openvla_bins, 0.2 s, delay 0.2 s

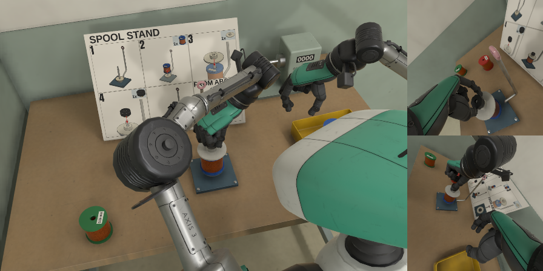R 232 -66 907, 5 69 72, -90 -29 34, 37, tips 15 21 124, 24 73 125, 6 73 126, -10 40 66, -22 39 60. L 19 12 911, 3 69 72, 97 -20 15, 5, tips 1 -33 124, 31 -62 126, 6 -44 69, -10 -41 62, -22 -40 56. Base. Camera 795, -5 -69 -72

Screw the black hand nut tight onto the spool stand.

128 128 128 128 128 128 99 128 128 128 128 128 128 128 128 128 128 128 128 128 128 128 128 128 128 128 128 128 32 132 131 128 125 124 128 128 128 128 128 128 128 128 128 128 128 128 128
